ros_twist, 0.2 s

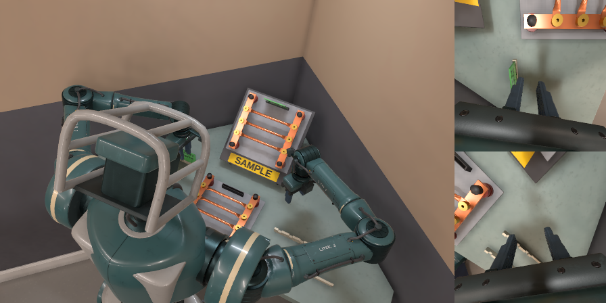R 470 -223 122, 1 0 -100, 86 -50 0, 50. L 445 193 121, 0 0 -100, -97 23 0, 24. Base. Camera -228 -315 1178, 56 28 -78, 47 -88 2

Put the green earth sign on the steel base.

right_twist: {linear: {x: 0.000, y: 0.000, z: 0.000}, angular: {x: 0.00, y: 0.00, z: 0.00}}
right_gripper: {position: 0.050}
left_twist: {linear: {x: 0.135, y: 0.077, z: -0.008}, angular: {x: -0.03, y: 0.01, z: 0.70}}
left_gripper: {position: 0.024}
cmd_vel: {linear: {x: 0.000, y: 0.000}, angular: {z: 0.00}}
